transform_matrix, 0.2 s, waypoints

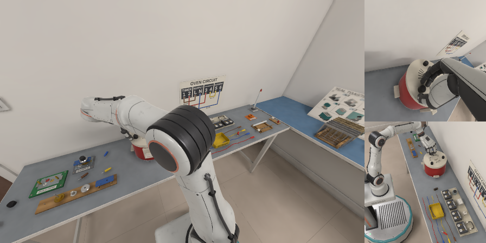R 610 184 181, 0 -1 -100, 62 -79 1, 32, tips 21 40 177, 34 93 178, 9 93 178, -14 57 94, -31 55 84. Camera 21 124 682, 73 -30 -61, -38 -92 0
matrix: 0.788 0.616 0.003 0.610 0.616 -0.788 -0.007 0.184 -0.002 0.007 -1.000 0.181; gripper: 0.032; thumb: 0.021 0.040 0.177; index: 0.034 0.093 0.178; middle: 0.009 0.093 0.178; ring: -0.014 0.057 0.094; little: -0.031 0.055 0.084

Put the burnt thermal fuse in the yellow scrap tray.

matrix: 0.793 0.609 0.012 0.609 0.609 -0.793 -0.003 0.180 0.007 0.010 -1.000 0.201; gripper: 0.023; thumb: 0.022 0.049 0.175; index: 0.033 0.090 0.177; middle: 0.009 0.089 0.177; ring: -0.014 0.057 0.092; little: -0.030 0.055 0.084
